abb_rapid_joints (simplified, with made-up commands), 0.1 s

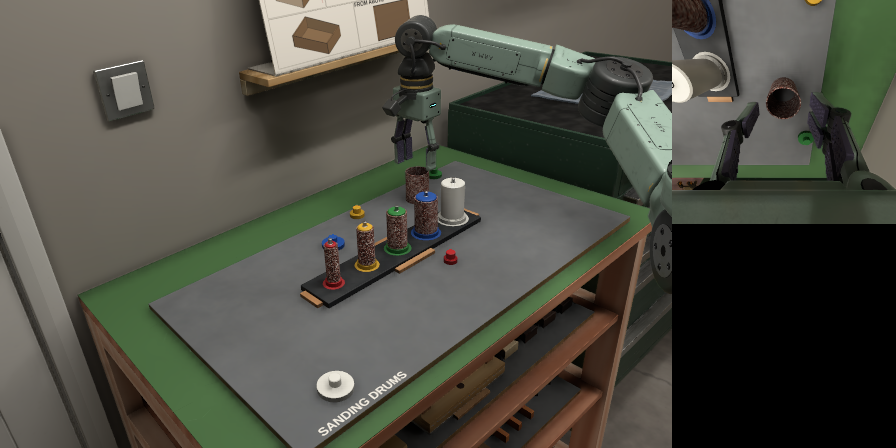R joints 48 105 -81 74 -78 102 -62, 809 -99 107, 0 0 -100, 100 0 0, 64. Torso joints 611. Base. Camera 44 733 579, 69 -54 -48, -65 -76 -7
MoveAbsJ [48.1,105.3,-81.4,73.8,-77.5,102.1,-61.6], v10, fine, tool0;
g_MoveTo 63.8;
Set_torso [610.8];
Set_base [0.0,0.0,0.0];

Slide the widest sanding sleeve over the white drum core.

MoveAbsJ [48.5,104.8,-81.7,74.7,-77.8,101.5,-61.2], v40, fine, tool0;
Set_base [0.1,0.0,0.0];
